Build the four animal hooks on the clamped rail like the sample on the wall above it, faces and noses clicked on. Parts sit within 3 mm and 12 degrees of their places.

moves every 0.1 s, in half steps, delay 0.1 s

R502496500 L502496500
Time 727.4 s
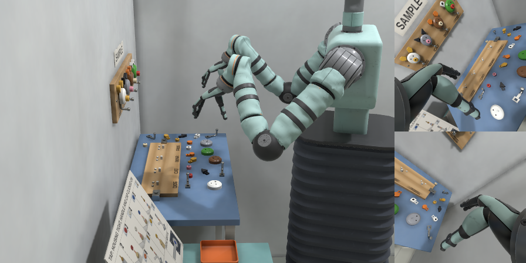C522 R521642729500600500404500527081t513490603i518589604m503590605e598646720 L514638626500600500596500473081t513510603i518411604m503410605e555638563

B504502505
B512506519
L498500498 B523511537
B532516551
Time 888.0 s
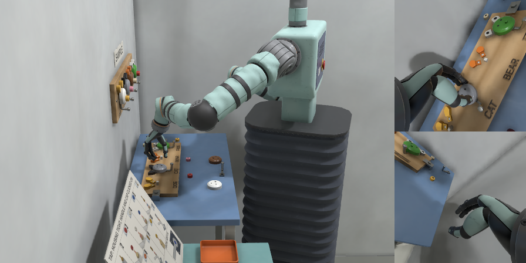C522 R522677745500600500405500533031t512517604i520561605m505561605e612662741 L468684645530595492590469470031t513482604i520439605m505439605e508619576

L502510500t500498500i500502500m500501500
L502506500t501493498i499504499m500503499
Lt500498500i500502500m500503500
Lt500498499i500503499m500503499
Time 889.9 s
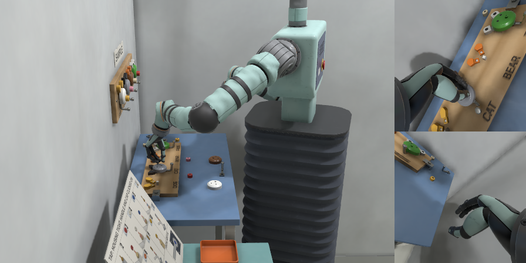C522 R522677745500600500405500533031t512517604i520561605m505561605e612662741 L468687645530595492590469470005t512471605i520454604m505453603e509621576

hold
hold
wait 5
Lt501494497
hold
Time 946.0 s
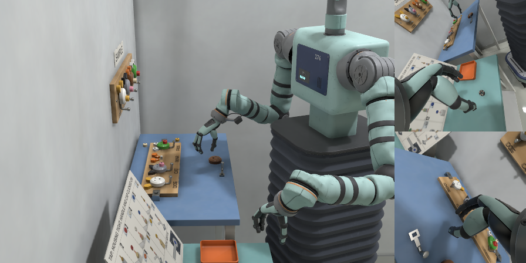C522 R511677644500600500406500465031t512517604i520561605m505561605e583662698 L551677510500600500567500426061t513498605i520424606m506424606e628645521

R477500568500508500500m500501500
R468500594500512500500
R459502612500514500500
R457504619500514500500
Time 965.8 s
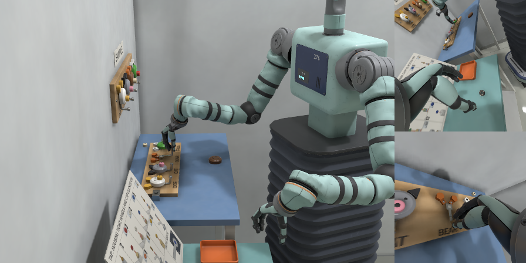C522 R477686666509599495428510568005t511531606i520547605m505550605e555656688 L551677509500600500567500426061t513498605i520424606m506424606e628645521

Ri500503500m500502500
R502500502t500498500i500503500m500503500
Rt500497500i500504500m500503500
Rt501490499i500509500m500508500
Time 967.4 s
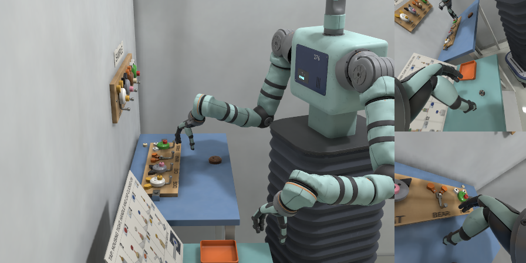C522 R493681667500600498436502577072t513497605i520581605m506582605e569661687 L551677509500600500567500426061t513498605i520424606m506424606e629645521

R593506508504524499500e582510471
R589516508502524500500e582506479
R569532507502520500500e566500495
R548542505502514498500e544498507
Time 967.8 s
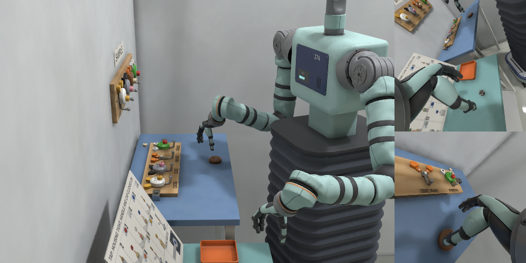C522 R513682669499600499451500587073t513496605i520582605m506582605e587664682 L551678509500600500567500426061t513498605i520424606m506424606e628645521

R526536505e523498512
R509526504
hold
R500502502
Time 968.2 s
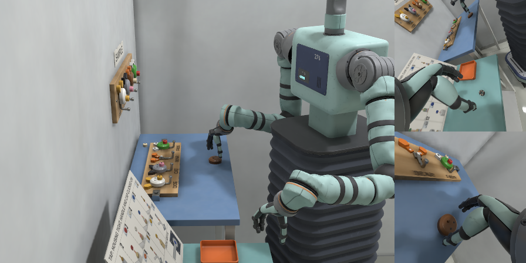C522 R519690669500600500457500590073t513496605i520582605m506582605e593663684 L551677509500600500567500426061t513498605i520424606m506424606e628645521

hold
hold
R500514502t500502500i500496500m500497500
R500532502t500508500i500491500m500492500
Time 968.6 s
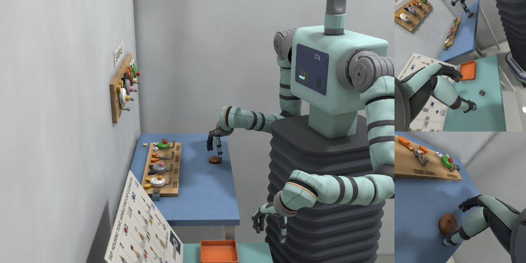C522 R519692669500600500457500590072t513497605i520581605m506581605e593663685 L551677509500600500567500426061t513498605i520424606m506424606e628645521

R501530504t500511500i500487500m500488500
R501522504t500511500i500488500m500488500
R502512502t500510500i500495500m500495500
R502504502t500503500i500497500m500495500
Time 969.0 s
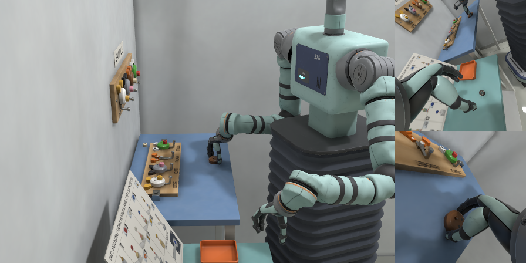C522 R519698670500600500457500590049t513507605i520568605m506569605e593663687 L551677509500600500567500426061t513498605i520424606m506424606e628645521

Rt500507500i500495500m500496499
R500500502t501517498i499490499m500491498
Rt502527495i499486498m499488497
hold
Rt502528494i499485498m500486497
hold
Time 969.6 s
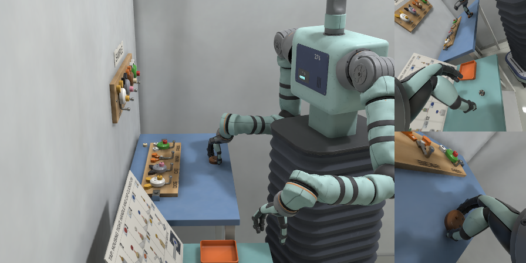C522 R519698669500600500457500590045t513510605i520567605m505567605e593663687 L551677509500600500567500426061t513498605i520424606m506424606e628645521

Rt502526495
Rt502524495i498486498m500488497
R500496502t501520497i499489498m499490498
R500482502t501518497i499490498m499491498
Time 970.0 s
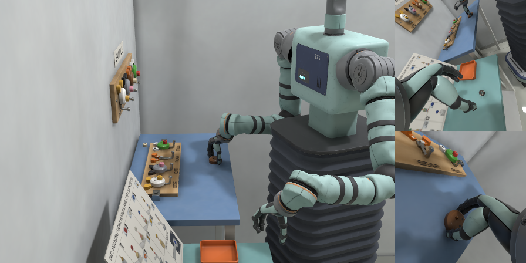C522 R519698670500600500457500590045t513509605i520566605m506567605e593663687 L551677509500600500567500426061t513498605i520424606m506424606e628645521

R500462502500498500500t501516498i499491499m500492499e498502492
R492432502500488500500t501515498i499492499m500493499e493502493
R482416502500474500500t501516498e482500500
R467436500500450500500t501517498i499491499m500492498e462498546
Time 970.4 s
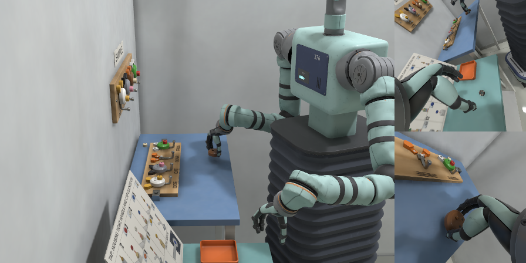C522 R518687669500600500451500587046t513509604i520566605m505567605e592663686 L551677509500600500567500426061t513498605i520424606m506424606e628645521

R451466500500430500500t501518498i499490499m500491498e441488602
R443484501500420500500t501519498
R443494501500416500500
R445498501498416500500
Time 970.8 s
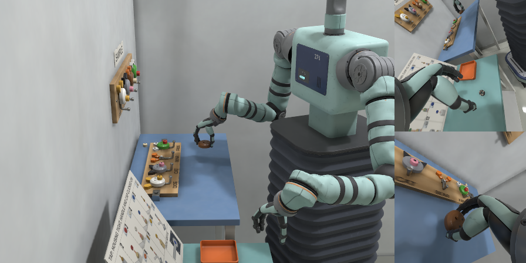C522 R507681669500600501414500550046t513509605i520566605m505567605e581660704 L551677509500600500567500426061t513498605i520424606m506424606e628645521

R447498499498416498500
R447496499498416498500e427408604
R445496499498416498500
R445496499496416499500
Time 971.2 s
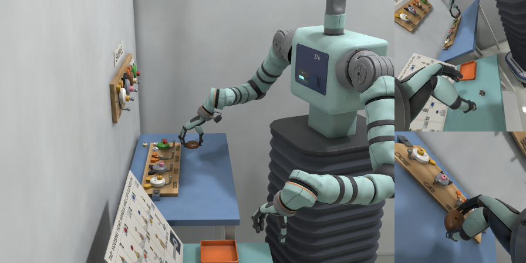C522 R496681668501600502401501489046t513509605i520566605m505567605e564644728 L551677510500600500567500426061t513498605i520424606m506424606e628645521

R443496501496416501500
R443496501496416501500
R443494501498418498500
R442494504498418500500e436460478
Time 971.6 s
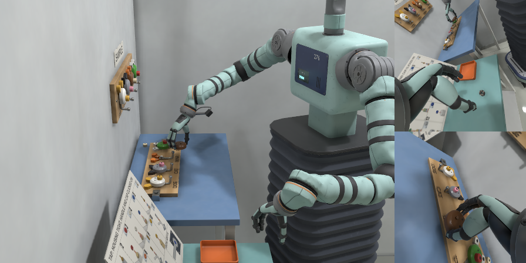C522 R484682667501600502427502432046t513509605i520566605m505567605e550626737 L551677510500600500567500426061t513498605i520424606m506424606e628645521

R441496502498418500500e442492457
R445502499498422500500e442512434
R451512498496428501500e441518422
R469520496498450500500
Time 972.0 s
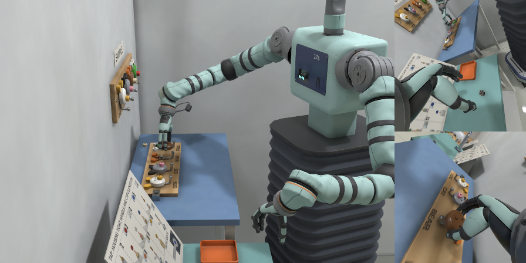C522 R471682668501600501478501402046t513509605i520566605m505567605e536623728 L551677510500600500567500426061t513498605i520424606m506424606e628645521

R487524496500474500500
R496514501500488502500
hold
Rt502519497i498490498
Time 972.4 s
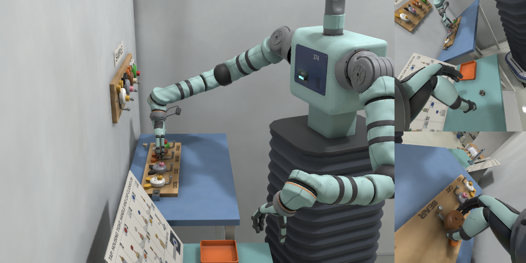C522 R467687667500600500498500400046t513509605i520566605m505567605e530626718 L551677509500600500567500426061t513498605i520424606m506424606e629645521

hold
hold
R500508500500502500500
R502518500t502520497
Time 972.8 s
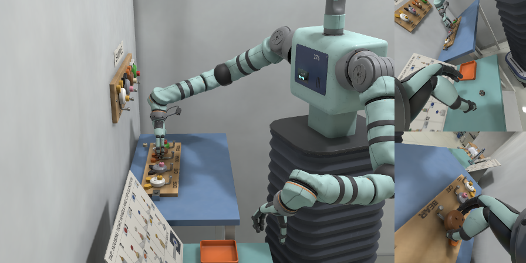C522 R467688667500600500497500400046t513509604i520566605m505567605e530626717 L551677510500600500567500426061t513498605i520424606m506424606e629645521

R502518500
R502512502
R502508500
R502508502
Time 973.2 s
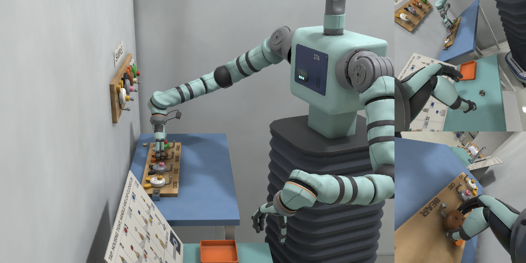C522 R467691667500600500497500400045t514509604i520567605m505567605e530627716 L551677510500600500567500426061t513498605i520424606m506424606e629645521

hold
Rt500519498
hold
hold
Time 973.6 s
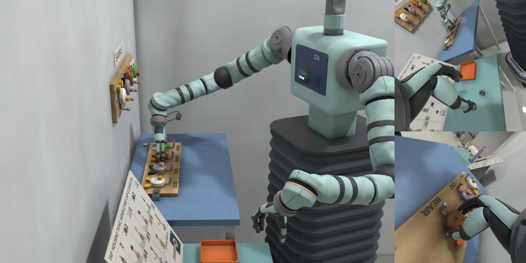C522 R467692667500600500497500400046t513509605i520566605m505567605e530628715 L551677509500600500567500426061t513498605i520424606m506424606e629645521

R502500502t501530493i499484497m500486496
R502502502t503541487i498478495m500480494
R502508502t503542486i498478495
R502516502t504542485i498477494m500479493
R502522502
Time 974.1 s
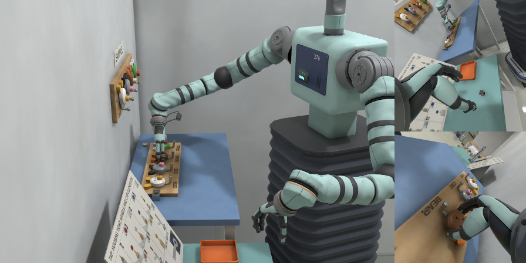C522 R467693667500600500497500400044t513510605i520566605m506566605e530628715 L551677510500600500567500426061t513498605i520424606m506424606e629645521

R502528502m499479493
R502528502
R503522504
R501510504
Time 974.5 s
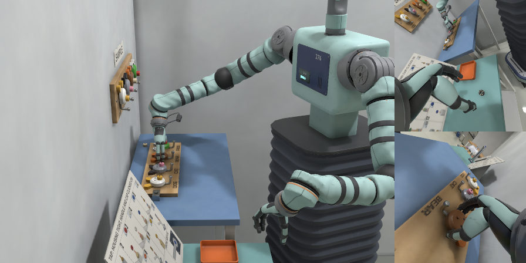C522 R467694666499600500497500400044t513508604i521564604m505565604e530629713 L552677509500600500567500426061t513498605i520424606m506424606e628645521

R501498504
R501492504
R503486504t504541486i497479495
Rt503540487m499481494
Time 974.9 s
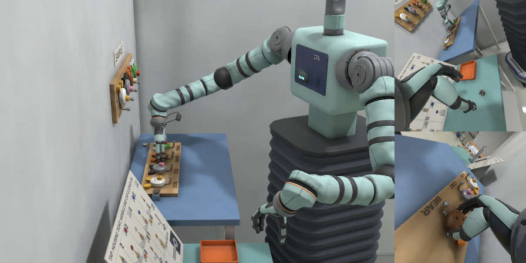C522 R467693667500600500497500400044t513509604i521565605m505566604e530628714 L551678509500600500567500426061t513498605i520424606m506424606e628645521

R502488502t503539488i497479495
Rt503538489i497480495m500481494
Rt503537489
Rt503536490i498480496m500482495
Ri498481496
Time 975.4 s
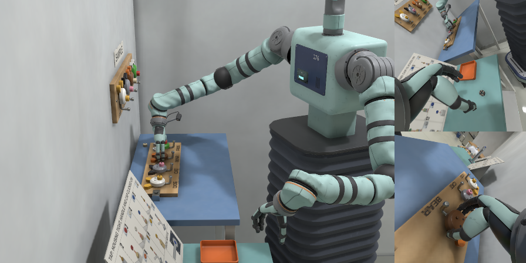C522 R467693667500600500497500400044t513509604i521566605m505566605e530628715 L551677510500600500567500426061t513498605i520424606m506424606e629645521

Rt503535491
hold
Rt501526495i498486498m501486497
Rt500509499i499495499m500495499
R500492502t500499500i500501500m500501500
Ri500501500
R502494502t500499500i500501500m500501500
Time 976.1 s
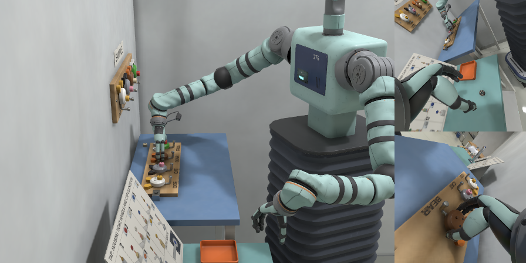C522 R467693667500600500497500400048t513508605i521568605m505568605e530628715 L551677510500600500567500426061t513498605i520424606m506424606e629645521

Rt500498500i500501500m500502500
Rt500494499i500505500m500505500
Rt500492499i499511499m500511499
R502496500t500495500i499508500m500508500
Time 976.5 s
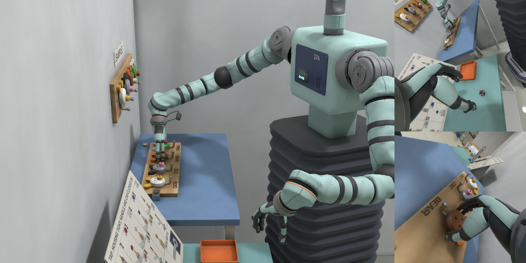C522 R467692667500600500497500400056t513504604i521572606m505572606e530628715 L551677510500600500567500426061t513498605i520424606m506424606e629645521

Rt500499500i499503500m501503500
Rt500502500i500499500m501498500
R502496502t500502500
Ri500499500
R502494502t500505500i500497500m500497500
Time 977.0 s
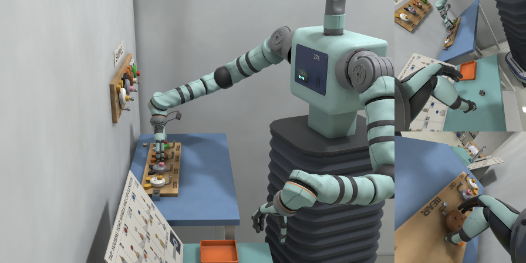C522 R467692667500600500497500400062t513502604i520576605m506576605e530628715 L551677510500600500567500426061t513498605i520424606m506424606e629645521

R502478502t500510500i500492500m500492500
R499462506500504500500t500513500i500488500m500488500
R484450534500522500500t500505500i500498500m500498500
R470448565500542500500t501517498i499492500m500493499
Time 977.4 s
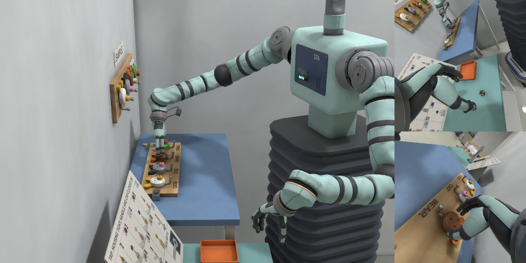C522 R466687668500600500493500400043t513512604i520567605m506567605e530626717 L551677509500600500567500426061t513498605i520424606m506424606e629645521

R461464588498554500500t500502500i500496500m500496500
R452484597498560500500t500508499i500494499m500494499
R449496600500564500500t502520495i499488498m499488497
R451502600500564502500t500497501i501500500m500500501
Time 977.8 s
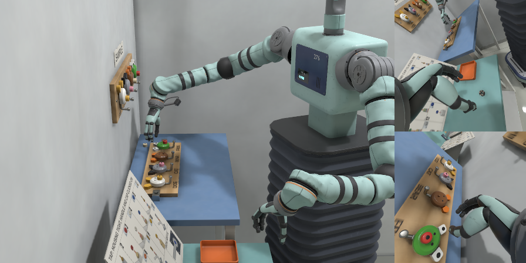C522 R457681688501600500453500412029t513521603i520562605m506562604e533621726 L551677510500600500567500426061t513498605i520424606m506424606e629645521

R454516595500562502500i501503501
R462530583502554502500
R476536552502534502500i500502500m500502500
R490536522502514502500
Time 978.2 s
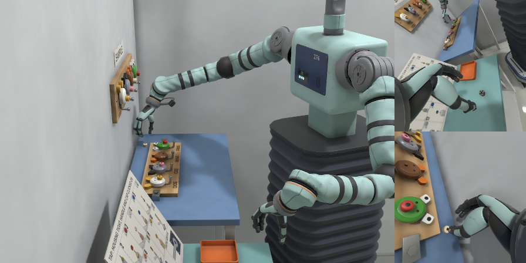C522 R447687707500600500420500440033t513517605i520562605m505563606e533621726 L551677510500600500567500426061t513498605i520424606m506424606e628645521

R499522504
hold
hold
R504498499500502500500
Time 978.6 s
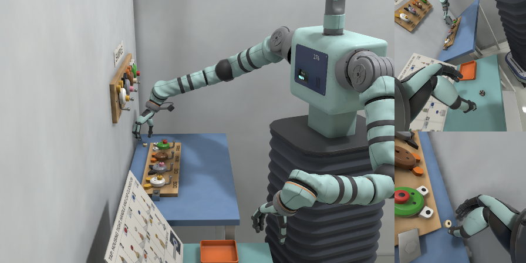C522 R446690708500600500419500441034t513516605i520562605m505563605e533623724 L551677510500600500567500426061t513498605i520424606m506424606e629645521

hold
R502498500500500500500
hold
hold
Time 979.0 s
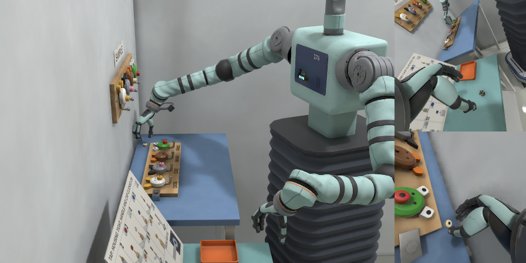C522 R446690708500600500419500442034t513516605i520562605m505563605e533623724 L551677510500600500567500426061t513498605i520424606m506424606e629645521

hold
hold
R502494500
hold
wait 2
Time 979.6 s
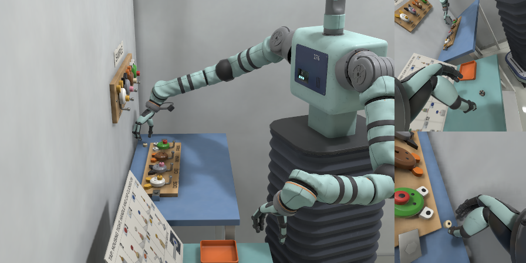C522 R446690708500600500419500442034t513516605i520562605m505563605e533623724 L551677510500600500567500426061t513498605i520424606m506424606e629645521

R502514500t500507500i500495500m500494500
R502532500t500513500i500490500m500489500
R502532502i500489500m500488500
R502522500t500505500i500495500m500494500
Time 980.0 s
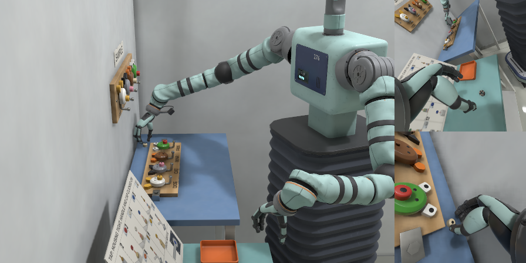C522 R446695708500600500419500442019t513524605i520556605m505555606e532624722 L551677510500600500567500426061t513498605i520424606m506424606e629645521

R502512500i500497500
Rt500505498m500498499
Rt501509497i499498499
Rt501510497i499496499m500496499
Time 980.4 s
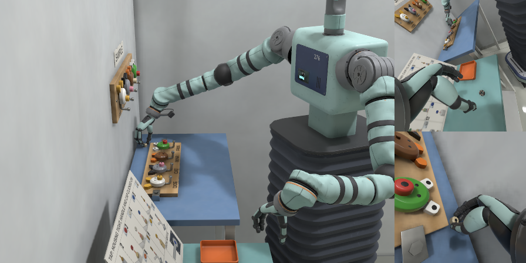C522 R446697708500600500419500442012t513528604i520552605m505551605e531626719 L551677510500600500567500426061t513498605i520424606m506424606e629645521

R502502500
hold
Rt500503500m500496498
Rt500504500
hold
Rt500506500
Rt500509499
Rt500512497m500497499
hold
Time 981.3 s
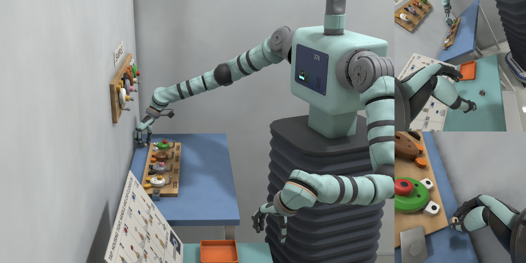C522 R446697708500600500419500442012t512527606i520552605m506551605e531626719 L551677510500600500567500426061t513498605i520424606m506424606e628645521

hold
Rt499503498
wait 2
Rt500507497
R504500501t500511497
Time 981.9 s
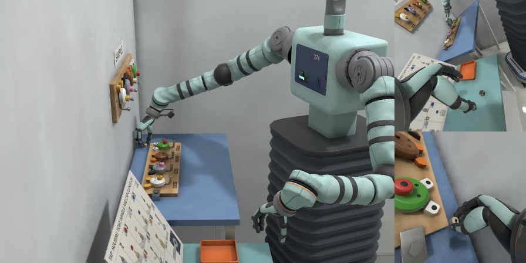C522 R446697708500600500419500442013t511526605i520551605m506550605e531626718 L551677509500600500567500426061t513498605i520424606m506424606e628645521

Rt501513496
R504498501
R502484502
R504464497e508480529
